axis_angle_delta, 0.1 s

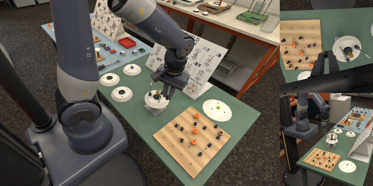R 373 -84 194, -1 -1 -100, -25 97 0, 13. Base. Camera 11 -330 644, 45 52 -72, 77 -64 2

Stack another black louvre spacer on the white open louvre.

position: 1.2 3.6 1.4; rotation: 1.00 -0.04 0.02 0.4; gripper: 0.9
base: 0.0 0.0 0.0
